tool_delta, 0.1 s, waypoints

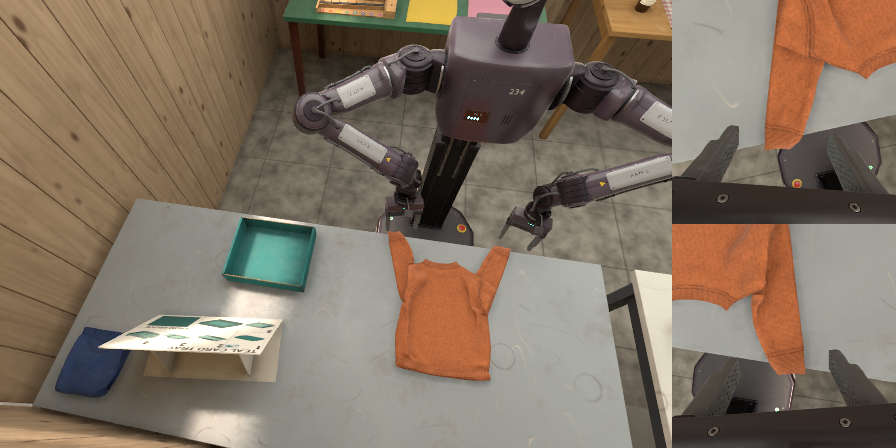R 189 1092 577, 2 97 -24, -100 1 -6, 83. L 552 1092 517, -12 97 -21, -89 -1 46, 83. Base. Camera 1231, -2 88 47, 100 3 0

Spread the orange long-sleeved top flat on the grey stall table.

R482498539501506495501 L482503538499506507501 B500501500
